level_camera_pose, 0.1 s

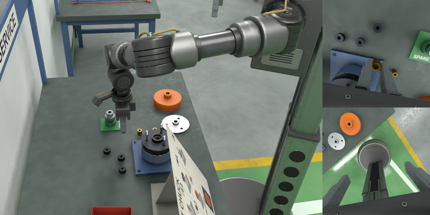R 235 547 1347, 0 100 0, 29 0 96, 110. L -106 843 978, 1 100 0, -15 0 99, 17. Base. Camera 957, 2 61 79, 100 -3 0
R559637587500600500529500596110 L473711494501600500485500599017 B500500500

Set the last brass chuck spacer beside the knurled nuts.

L470724496500600500485500599000
